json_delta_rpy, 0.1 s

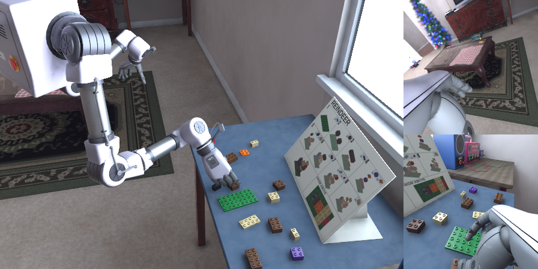R 343 -476 801, 45 -18 -87, -47 -88 -7, 19, tips 15 23 124, 23 70 126, 5 44 74, -11 40 66, -27 38 59. L 520 273 865, 12 1 -99, 4 -100 0, 96, tips 15 12 123, 26 -105 124, 5 -106 125, -16 -106 122, -40 -102 103. Base. Camera -391 -1037 1664, 58 56 -59, 68 -73 -2

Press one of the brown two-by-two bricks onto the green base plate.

{"right": {"position": {"x": -0.6, "y": 7.0, "z": -0.5}, "rotation": {"roll": 0.1, "pitch": 0.2, "yaw": 1.0}, "grip": 0.25}}
